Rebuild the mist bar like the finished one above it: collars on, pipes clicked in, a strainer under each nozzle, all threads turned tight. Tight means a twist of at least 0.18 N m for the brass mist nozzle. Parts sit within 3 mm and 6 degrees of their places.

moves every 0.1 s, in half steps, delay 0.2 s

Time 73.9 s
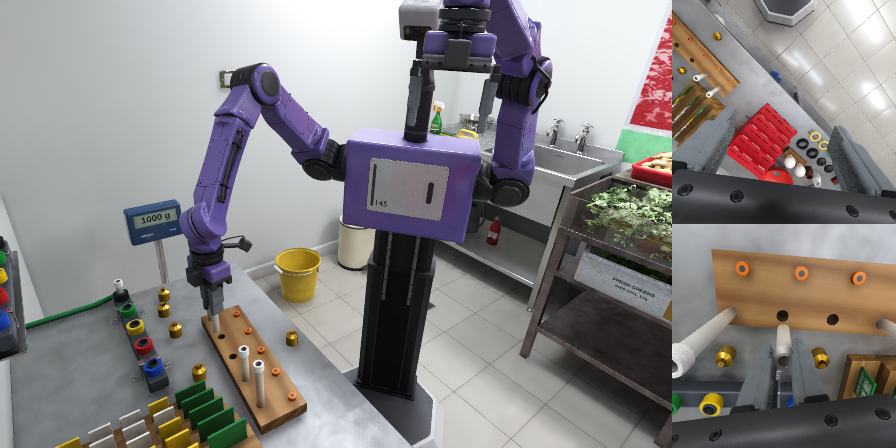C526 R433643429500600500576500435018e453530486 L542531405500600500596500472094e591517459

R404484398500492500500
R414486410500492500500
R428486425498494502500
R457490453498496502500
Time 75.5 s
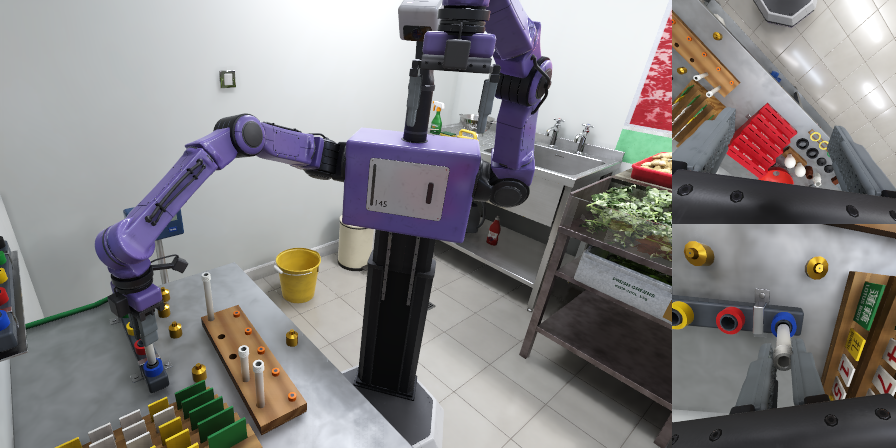C526 R409643403500600500581500441018e446555470 L541531405500600500596500472094e591517459

R500516500
hold
hold
hold
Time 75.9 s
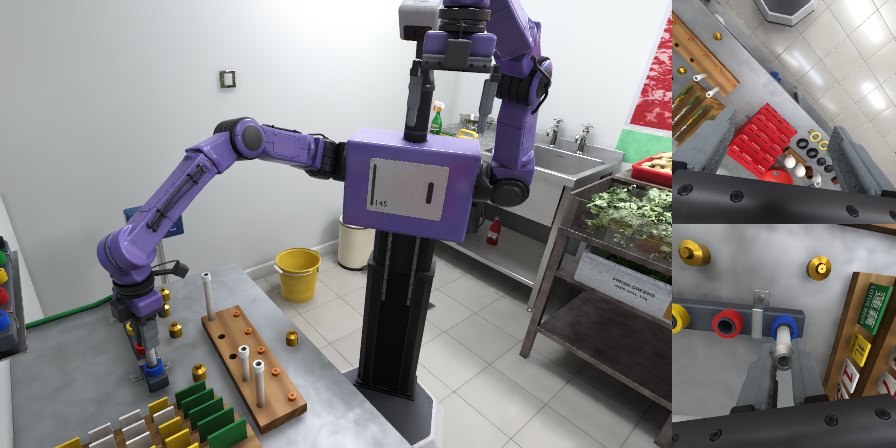C526 R408646403500600500581500441018e446557470 L541531405500600500596500472094e591517459

hold
hold
R500510500
R500520500
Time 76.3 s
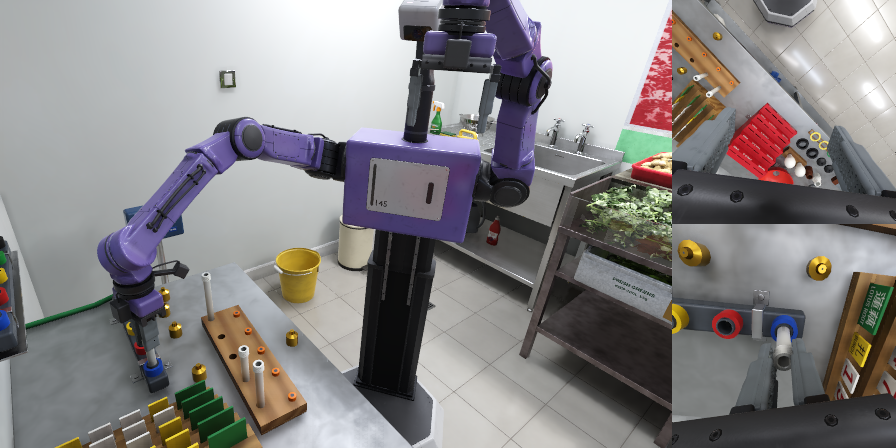C526 R409646403500600500581500441018e446557470 L542531405500600500596500472094e591517459

R500530500
R500530500
R502532500
R502538500
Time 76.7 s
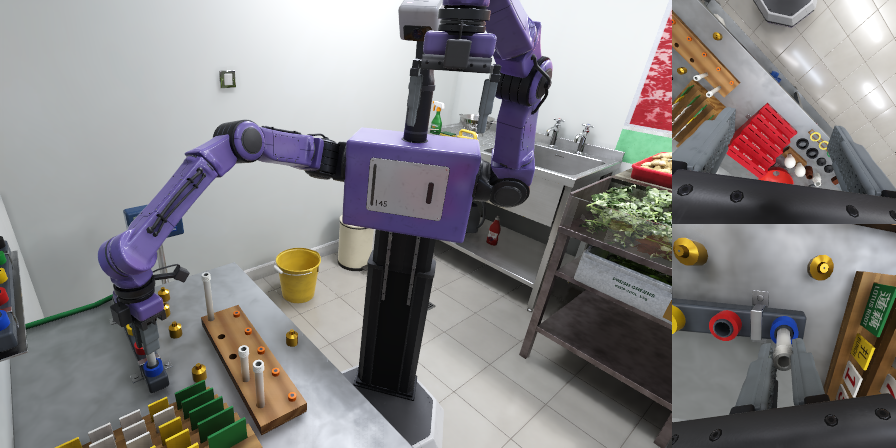C526 R408648403500600500581500441018e446558469 L542531405500600500596500472094e591517459

R500540500
R500536500
R500524500
R500510500
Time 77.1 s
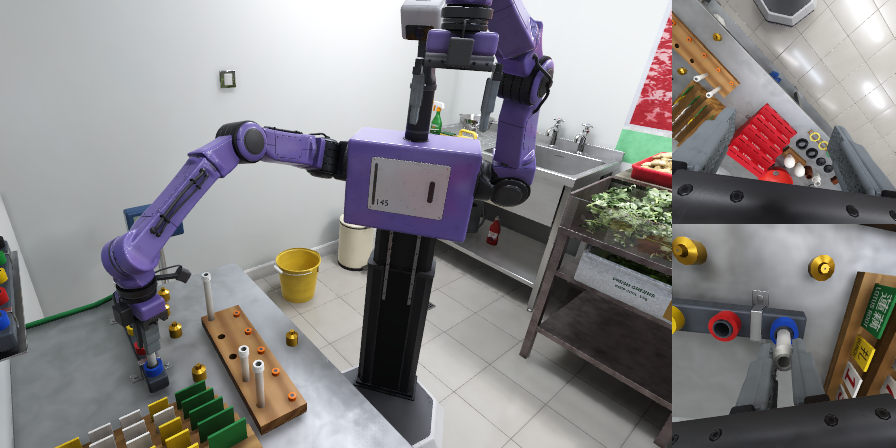C526 R409649403499600499581501441019e446559469 L543531406500600500596500472094e591517459

R500500500
R500492500
R502490500
hold
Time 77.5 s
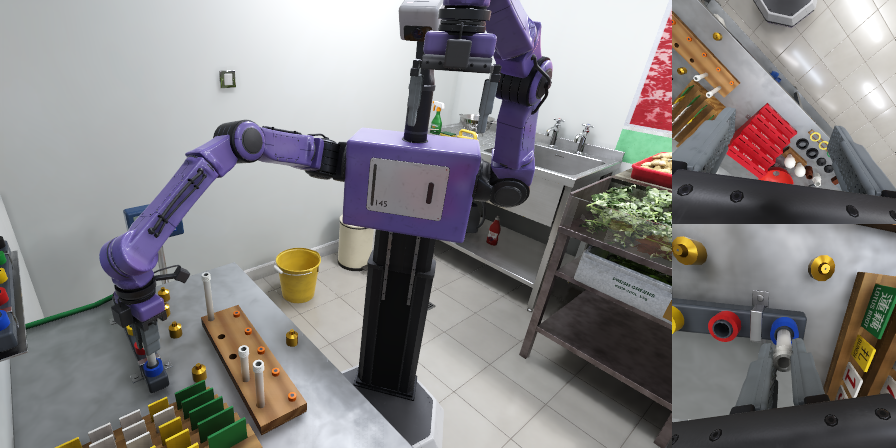C526 R408649403500600500581500441018e446558469 L541531405500600500596500472094e591517459

hold
hold
R502490498500500500524
hold
hold
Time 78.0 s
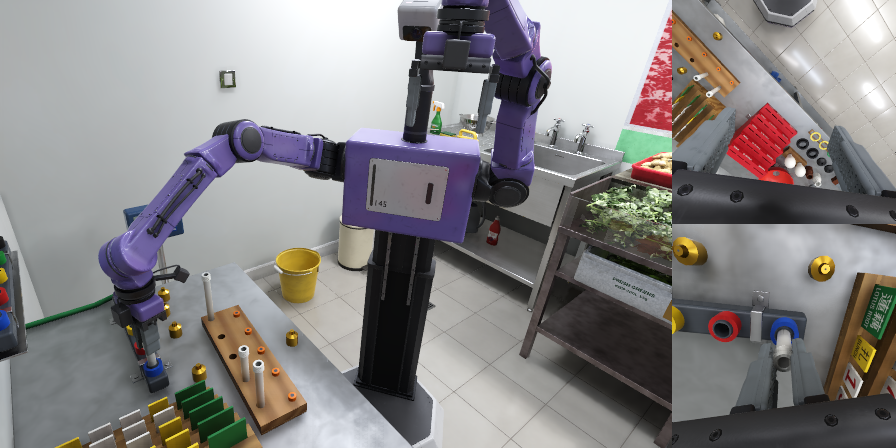C526 R408649403500600500581500441018e446558469 L541531404500600500596500472094e591517459

hold
R502488502
R508462502e500476512
R530440499e508456518
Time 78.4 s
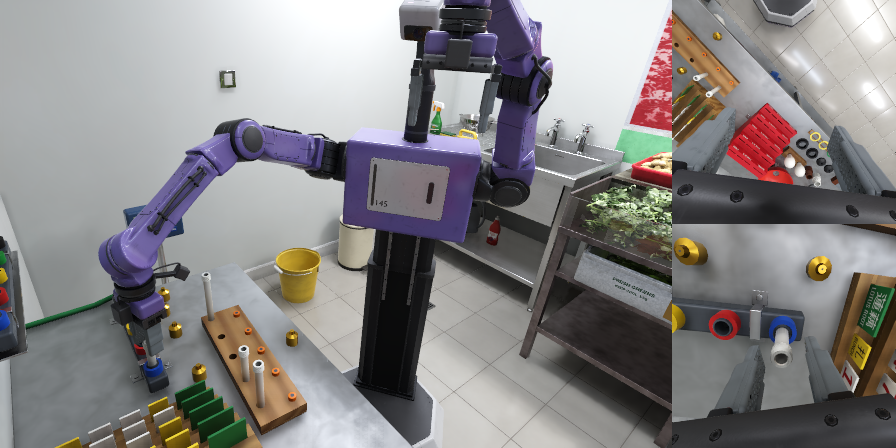C526 R409647403500600500581500441042e446557469 L542531405500600500596500472094e591517459

R560434499
R590448498
R610474498
R620498496
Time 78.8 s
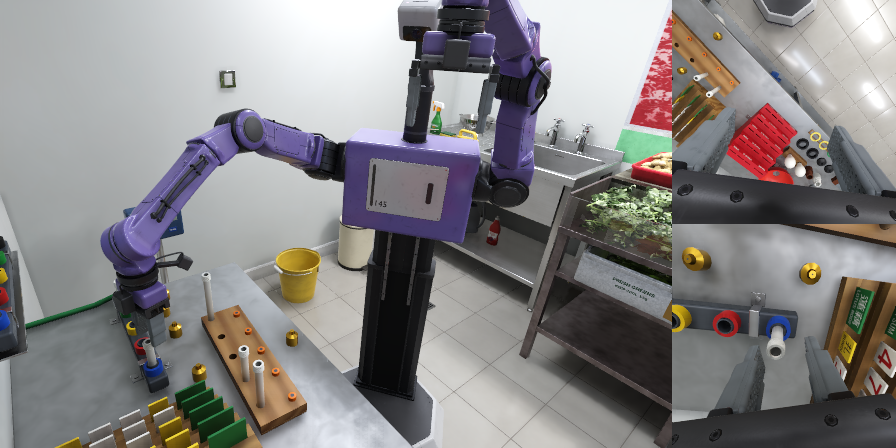C526 R413640402500600500581500441042e447551472 L541531405500600500596500472094e591517459

R622512496
R622516496
R622516496
R614514496
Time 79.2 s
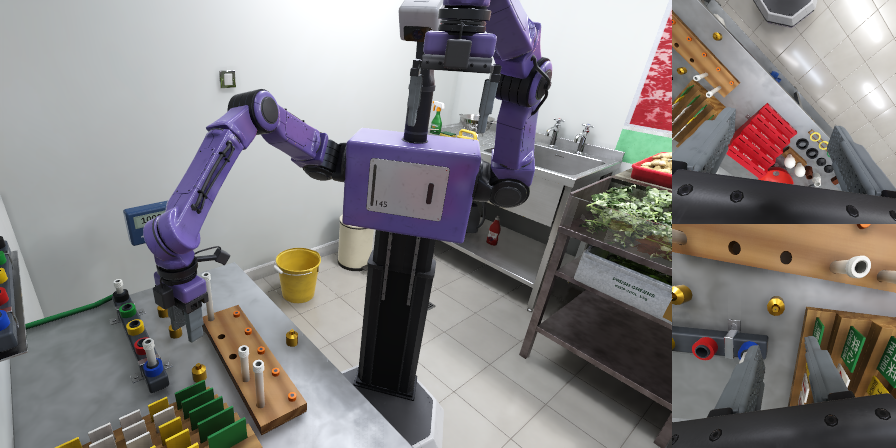C526 R432637402500600500581500441042e455541472 L542531405500600500596500472094e591517459

R600512498
R572508499
R540504499e512496498
hold
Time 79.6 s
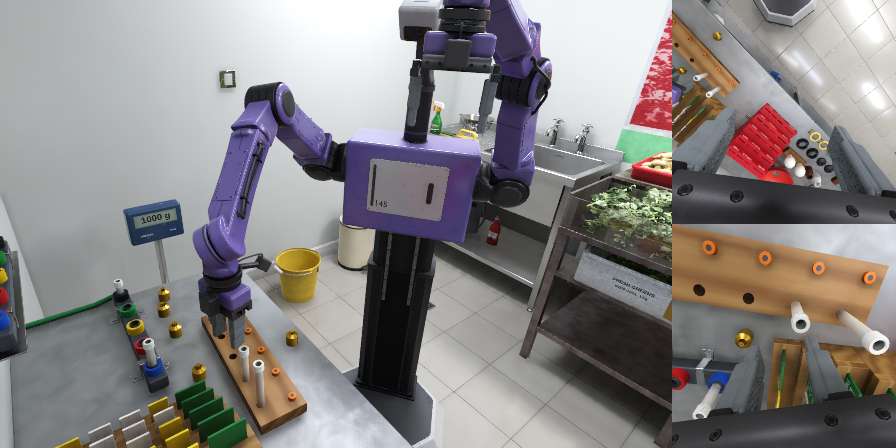C526 R452639401500600500581500441042e465537470 L542531405500600500596500472094e591517459

hold
hold
hold
R500522500
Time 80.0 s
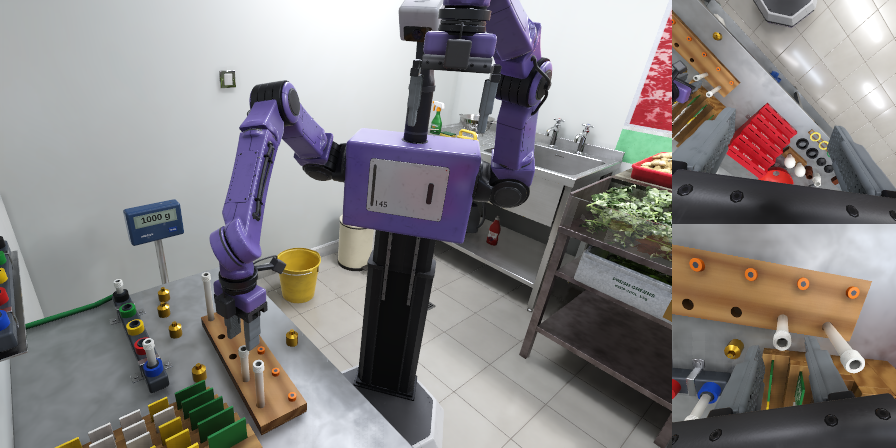C526 R457640401500600500581500441042e467537469 L542531405500600500596500472094e591517459

R500542500
R498554502
R498550500
R498532500
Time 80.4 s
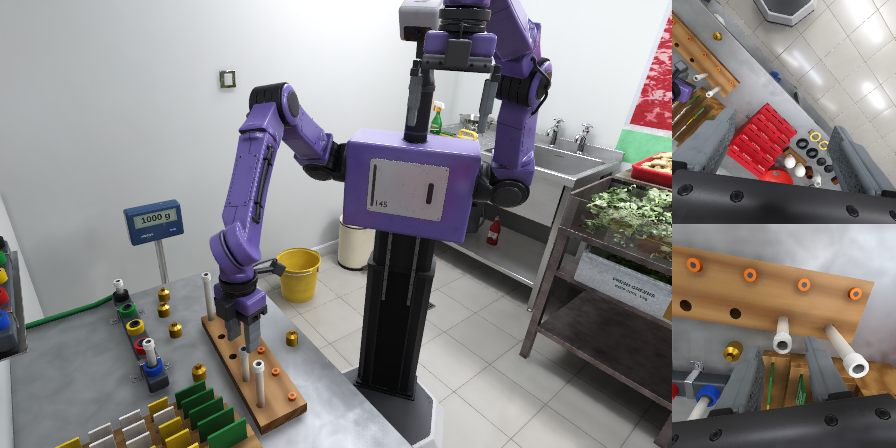C526 R457643401500600500581500441042e466538468 L542531405500600500596500472094e591517459

hold
hold
hold
hold
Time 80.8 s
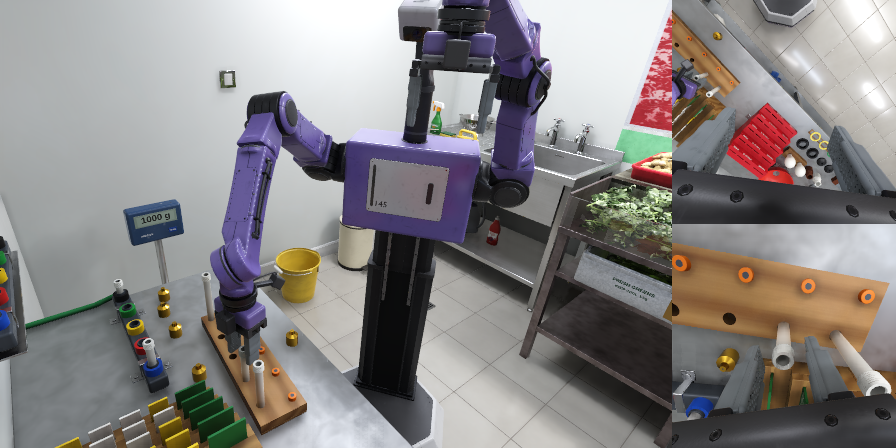C526 R457650401500600500581500441042e466541466 L541531404500600500596500472094e591517459

R500500500500500500460
R500500500500500500460
R500500500500500500466
hold
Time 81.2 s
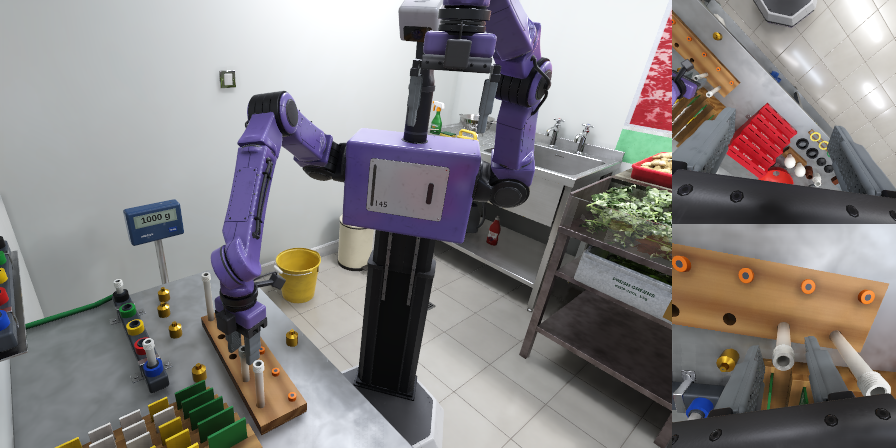C526 R457650401500600500581500441034e466541466 L542531405500600500596500472094e591517459

R500494500
R500468500
R496436502
R482404510
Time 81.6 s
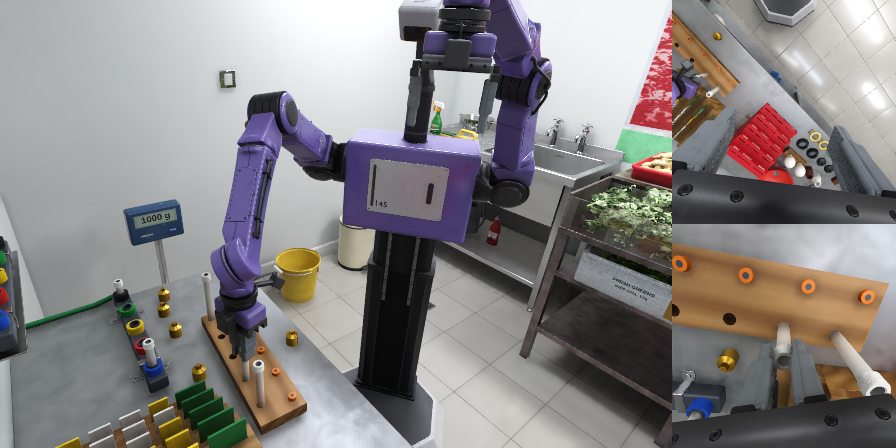C526 R457649401500600500581500441018e466541466 L542531405500600500596500472094e591517459

R462394525
R431410541
R405436554
R387466562e443486559
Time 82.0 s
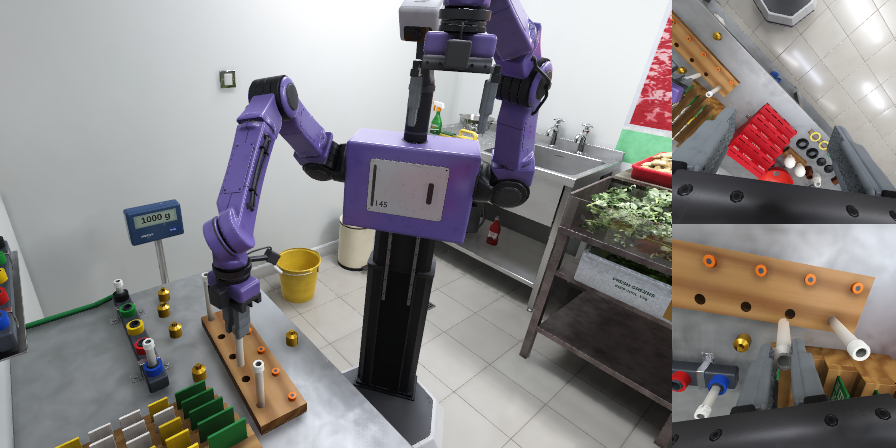C526 R453634403500600499581500441018e466534472 L542531405500600500596500472094e591517459

R381484566e439494557
R379492568
R381492568
R381492568
